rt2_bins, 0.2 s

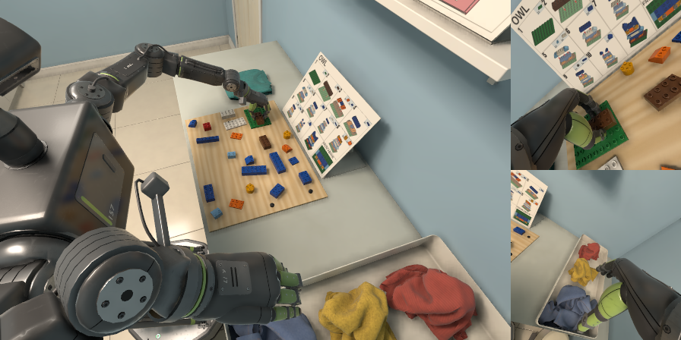R 370 -261 414, 0 0 -100, 100 0 0, 96, tips 15 -12 123, 21 106 124, 4 106 125, -13 107 122, -28 104 102. L 515 516 41, 0 0 -100, -100 -10 0, 26, tips 15 -25 124, 24 -65 125, 7 -65 125, -10 -42 56, -22 -41 51. Base. Camera 377 -349 820, 7 59 -80, 99 -16 -3

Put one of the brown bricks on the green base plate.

0 128 128 128 128 128 128 0 128 128 128 128 128 128 128 128 128 128 128 128 128 128 128 128 127 128 128 127 129 227 128 128 128 128 128 128 128 128 128 128 128 128 128 128 128 128 128 128
